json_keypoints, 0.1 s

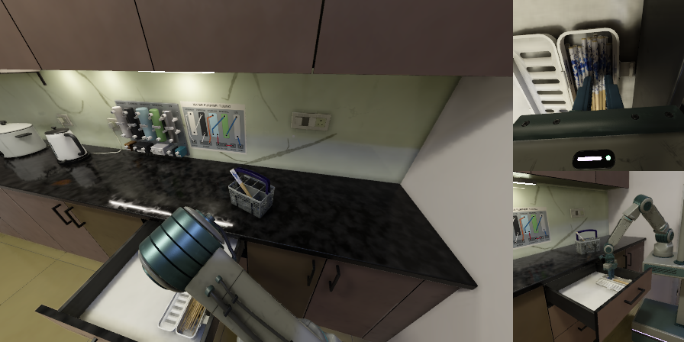R 352 363 730, -4 -8 -100, -16 -98 9, 17. Base. Camera 13 156 1468, 84 6 -54, 7 -100 0
{"arm": {"points": [356.2, 373.3, 849.3, 354.5, 381.8, 728.2, 348.5, 345.0, 731.4]}, "base": [0.0, 0.0, 0.000]}

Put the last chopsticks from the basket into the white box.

{"arm": {"points": [355.0, 372.6, 854.6, 353.6, 381.0, 733.5, 347.6, 344.1, 736.8]}}
